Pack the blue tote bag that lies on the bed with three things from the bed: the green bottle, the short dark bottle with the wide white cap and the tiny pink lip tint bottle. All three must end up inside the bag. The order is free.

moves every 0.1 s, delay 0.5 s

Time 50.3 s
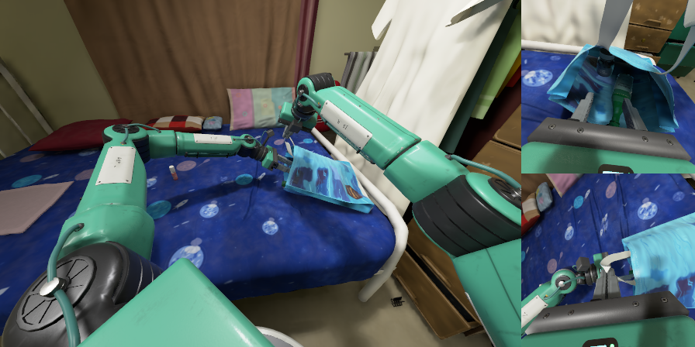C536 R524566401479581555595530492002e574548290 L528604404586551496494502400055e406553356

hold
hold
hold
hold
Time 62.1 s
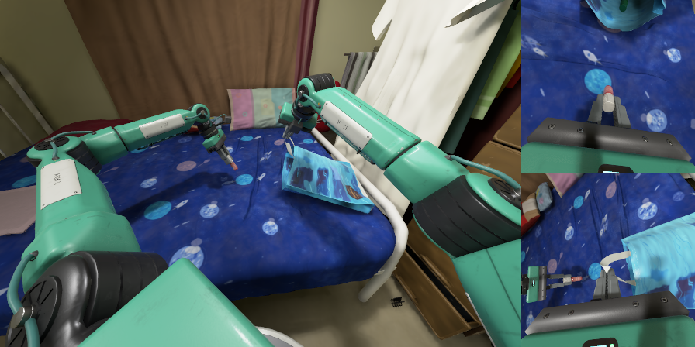C536 R525567401479581555595530492002e575548290 L474598407553585493488500401019e384554340

L527500498500499492500e511498508
Le505496503
hold
hold
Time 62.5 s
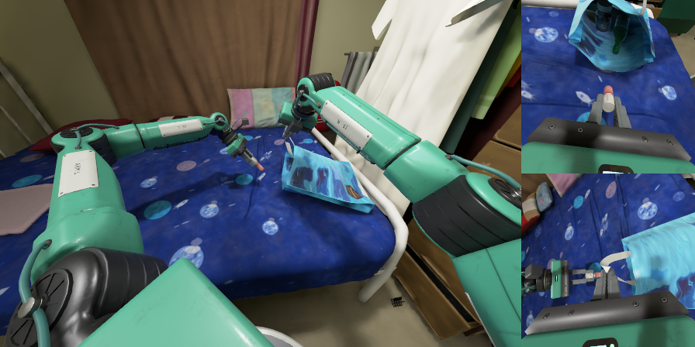C536 R524566401479581555595530492002e574548290 L499599405571570490487499401019e393552347

L500498499
L504499499500500499500
L516503498500500498500
L529509498500499497500
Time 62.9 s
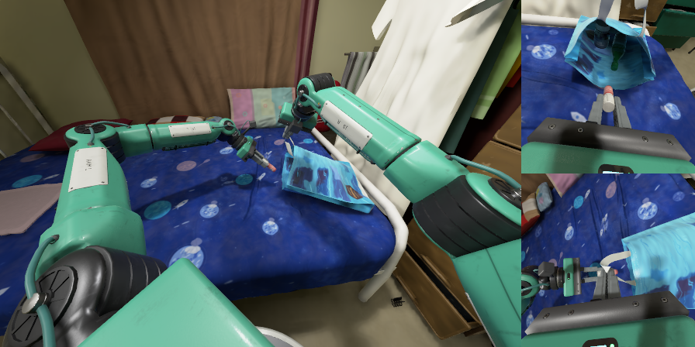C536 R524566401479581555595530492002e574548290 L506599405576565491488500401019e395551349

L540512497499499496500
L545513497499499495500
L548514497500499495500
L547514497500498495500
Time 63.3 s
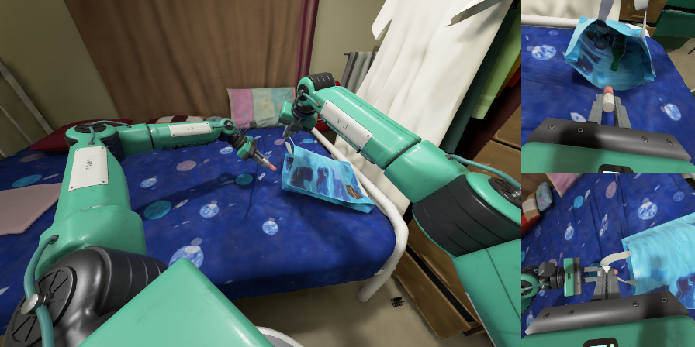C536 R524566401479581555595530492002e575548290 L509599405577563491488500401019e397551350

L548513496500498495500
L548512497500499495500
L548512498500499495500
L546512498500499496500
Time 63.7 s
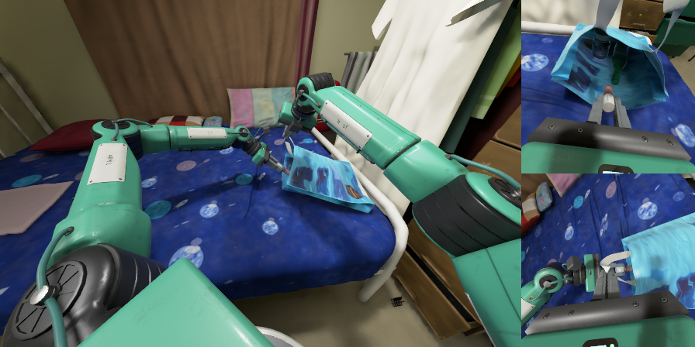C536 R524566401479581555595530492002e574548290 L524605404580559491489499401019e405551356

L540511498
L534509498
L526507498
L519505498500500500521
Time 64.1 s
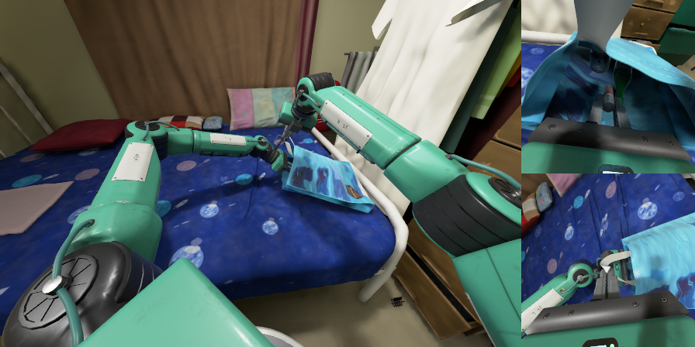C536 R524566401479581555595530492002e574548290 L547611404584553492491500400019e424556364

L509502499
L503499499
L500499499
hold
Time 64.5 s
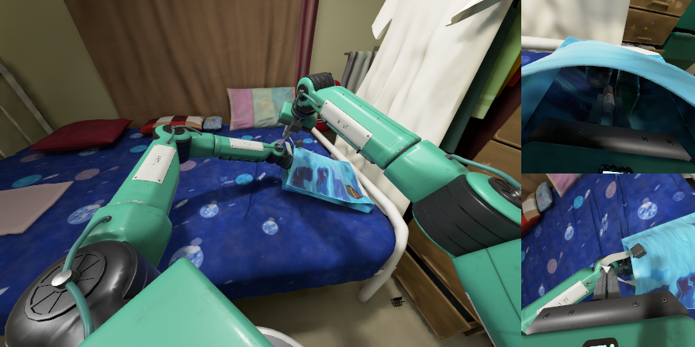C536 R524566400479581555595530492002e574548290 L562616403585552493491500400019e436559367

hold
hold
hold
L485493499
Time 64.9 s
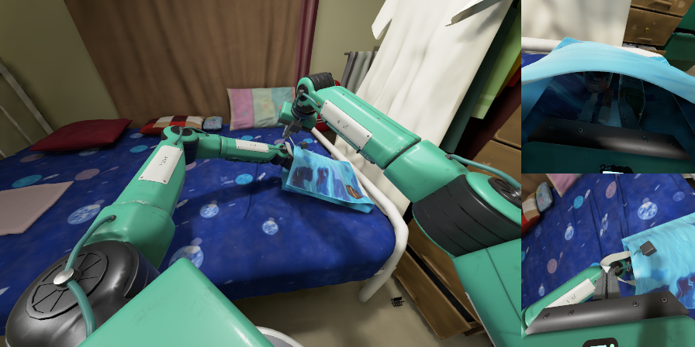C536 R524566400479581555595530492002e574548290 L564617403585552492491500400040e439560368

L469488500
L456482501
L451481500
L449480500
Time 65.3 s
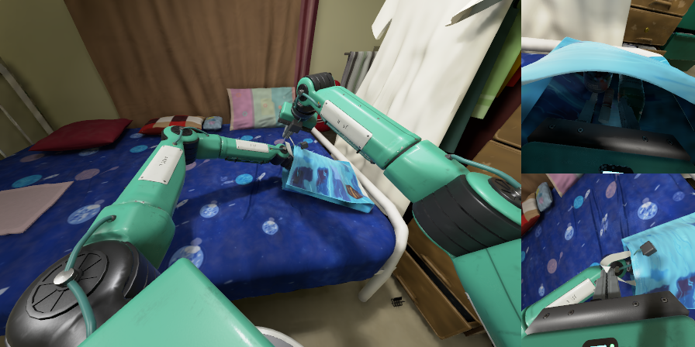C536 R524566400479581555595530492002e574548290 L564617403585552492491500400040e439560368

L448481500500500501500
L447481500500501503500
L447481500501501505500
L446481500501501507500e465492480
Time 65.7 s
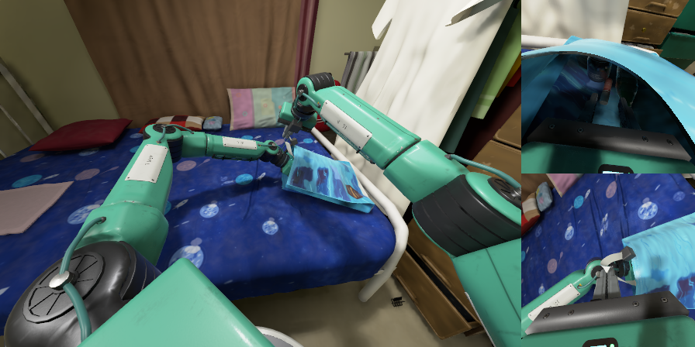C536 R524566400479581555595530492002e574548290 L548611403585551493492500400040e423556364

L446482500501501508500e467493479
L446482500501502508500
L448483500500502508500
L454485500500502507500
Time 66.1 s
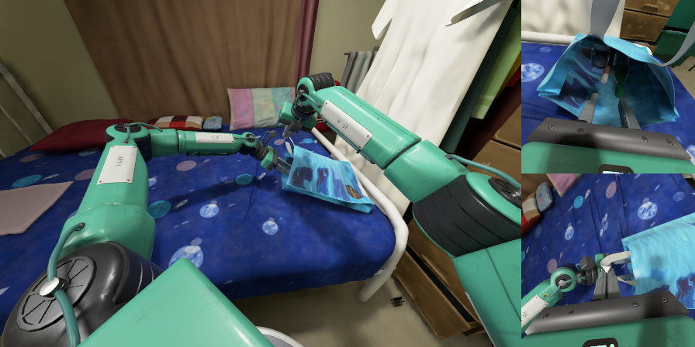C536 R524566401479581555595530492002e574548290 L526604403584554493491500400040e405554356

L462487501501501506500
L478492500
hold
hold
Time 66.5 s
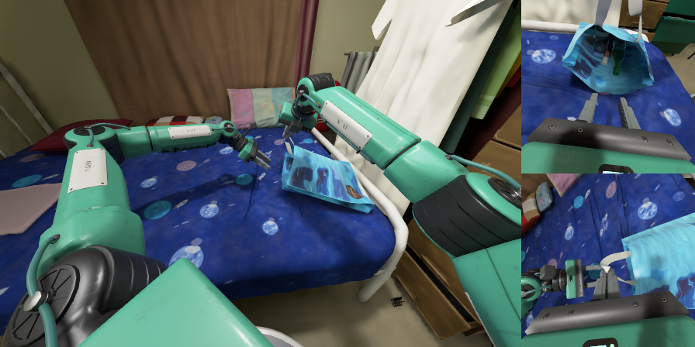C536 R524566401479581555595530492002e574548290 L506598403578562492489500401040e395552349

hold
R515487499504501500500
R530474500507502499500
R541466500509502498500
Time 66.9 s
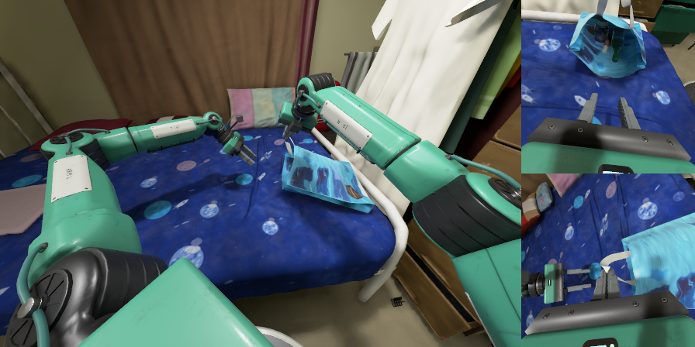C536 R524566401479581555595530492002e575548290 L493594403574567492488500401040e387554343

R541465500509501498500
R544464500509502497500
R544465500509502497500
R544467501509502497500
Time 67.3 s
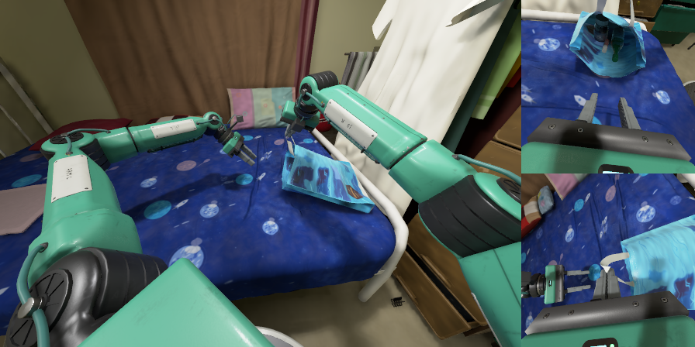C536 R531562401481578559595530492002e580546288 L493594403574567491488500401040e387554343

R546469501509503496500
R548471502509503496500
R548472502509503495500
R549473502509503495500
